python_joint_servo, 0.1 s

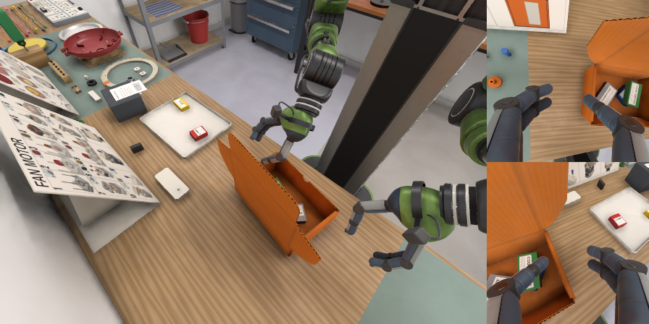R joints -33 -19 121 -12 -56 135, 448 -110 925, 52 -41 -75, -46 -87 15, 58, tips 0 -38 145, 12 37 147, -12 37 147. L joints 16 -5 117 54 -101 77, 490 205 956, 41 -16 -90, -10 -99 14, 46, tips 0 32 145, 12 -31 147, -12 -32 147. Torso joints 692. Base. Camera 751 143 1391, -41 -43 -80, -74 68 1
right.servo_j([-0.570, -0.328, 2.114, -0.201, -0.972, 2.353])
right.gripper.move(0.058)
right.move_thumb(0.000, -0.038, 0.145)
right.move_index(0.012, 0.037, 0.147)
right.move_middle(-0.012, 0.037, 0.147)
left.servo_j([0.271, -0.090, 2.036, 0.948, -1.757, 1.350])
left.gripper.move(0.046)
left.move_thumb(0.000, 0.032, 0.145)
left.move_index(0.012, -0.031, 0.147)
left.move_middle(-0.012, -0.032, 0.147)
torso.move(0.692)
base.move(0.000, 0.000, 0.000)

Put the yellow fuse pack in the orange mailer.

right.servo_j([-0.324, -0.397, 2.178, -0.093, -0.945, 2.351])
right.move_thumb(0.000, -0.039, 0.146)
right.move_index(0.012, 0.036, 0.147)
left.servo_j([0.271, -0.088, 2.034, 0.947, -1.757, 1.350])
